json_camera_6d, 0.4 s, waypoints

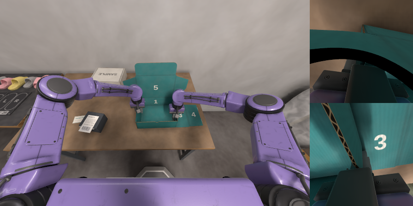R 141 104 747, 0 69 72, 100 -1 1, 7. L -115 60 768, 0 61 80, 100 -3 2, 27. Base. Head 0 53. Camera 673, 0 -61 -79
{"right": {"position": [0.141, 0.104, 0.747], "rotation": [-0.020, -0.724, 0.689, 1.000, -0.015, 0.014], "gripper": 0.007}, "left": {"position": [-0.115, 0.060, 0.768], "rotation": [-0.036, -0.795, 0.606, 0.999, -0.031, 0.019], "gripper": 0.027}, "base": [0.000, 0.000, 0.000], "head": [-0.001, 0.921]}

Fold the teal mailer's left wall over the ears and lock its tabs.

{"right": {"position": [0.142, 0.114, 0.757], "rotation": [-0.013, -0.712, 0.702, 1.000, -0.012, 0.006], "gripper": 0.005}, "left": {"position": [-0.119, 0.060, 0.772], "rotation": [-0.037, -0.795, 0.606, 0.999, -0.031, 0.020], "gripper": 0.009}, "base": [0.000, 0.000, 0.000], "head": [-0.001, 0.921]}
